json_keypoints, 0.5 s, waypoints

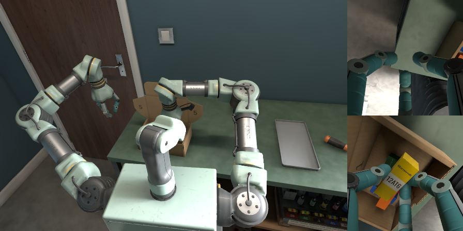R 425 44 925, 13 -2 -99, -98 13 -13, 17, tips 0 -31 147, 5 7 146, -9 5 144. L 465 347 994, 7 -4 -100, 67 -74 8, 26, tips 0 21 146, 18 -11 147, -18 -10 147. Base. Camera -300 -118 1580, 78 17 -61, 15 -99 -9
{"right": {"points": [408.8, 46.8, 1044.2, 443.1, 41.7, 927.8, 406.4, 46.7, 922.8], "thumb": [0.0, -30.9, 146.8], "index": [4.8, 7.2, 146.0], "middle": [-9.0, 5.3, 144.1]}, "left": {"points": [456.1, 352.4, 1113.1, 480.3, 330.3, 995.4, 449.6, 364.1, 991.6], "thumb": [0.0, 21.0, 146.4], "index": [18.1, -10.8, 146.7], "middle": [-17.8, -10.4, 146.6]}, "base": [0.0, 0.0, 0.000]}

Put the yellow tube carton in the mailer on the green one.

{"right": {"points": [410.8, 66.8, 1040.9, 438.6, 62.5, 923.7, 416.5, 65.7, 920.5], "thumb": [0.0, -19.6, 143.4], "index": [0.5, -4.6, 141.0], "middle": [-6.0, 0.6, 141.1]}, "left": {"points": [456.0, 351.9, 1113.4, 480.1, 329.8, 995.7, 449.6, 363.5, 991.9], "thumb": [0.0, 20.5, 146.4], "index": [17.7, -10.4, 146.7], "middle": [-17.7, -10.2, 146.5]}, "base": [0.1, -0.1, 0.000]}
